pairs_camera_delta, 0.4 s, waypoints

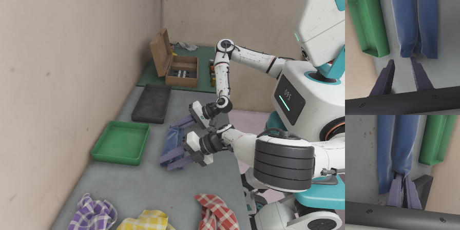R 10 58 944, -83 40 40, -55 -71 -43, 7. L -22 184 742, -79 45 43, 61 68 40, 38. Base. Camera 624, 4 -81 -58

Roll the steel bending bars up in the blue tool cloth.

R: position x=+0 y=+0 z=+0 rotation rx=+0.0 ry=+0.0 rz=+0.1 grip=-1 | L: position x=+2 y=-9 z=-2 rotation rx=-1.1 ry=+6.8 rz=-10.3 grip=+9 | base forward=+0 left=+0 turn_left=+0.0
